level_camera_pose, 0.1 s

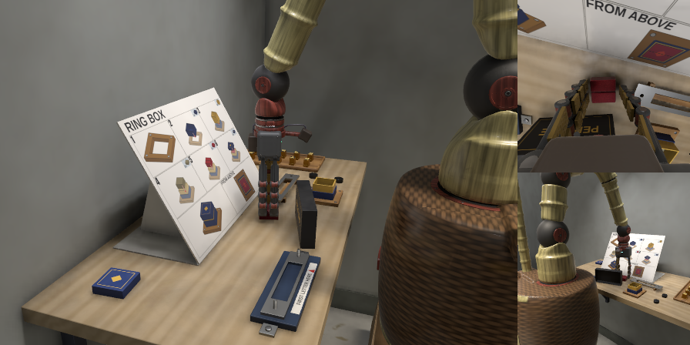R 29 408 900, 1 100 0, 4 0 100, 56. Camera 444, 0 35 94, 100 -1 0
R507602475501600500504500600056

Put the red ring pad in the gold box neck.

R508603475501600500504500600040
